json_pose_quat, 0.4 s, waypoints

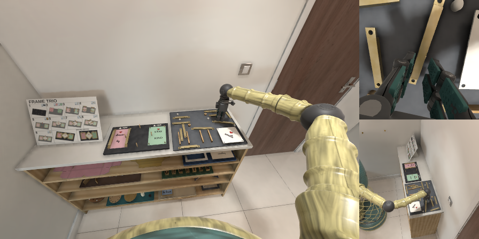R 883 -436 55, 0 0 -100, -96 29 0, 25. Base. Head -9 40. Camera 134 -14 721, 75 -11 -65, -15 -99 0
{"arm": {"position": [0.883, -0.436, 0.055], "rotation": [0.003, 0.595, -0.804, 0.000], "gripper": 0.025}, "base": [0.000, 0.000, 0.000], "head": [-0.149, 0.705]}

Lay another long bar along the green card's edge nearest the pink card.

{"arm": {"position": [0.883, -0.435, 0.025], "rotation": [0.003, 0.591, -0.806, 0.000]}, "head": [-0.147, 0.704]}
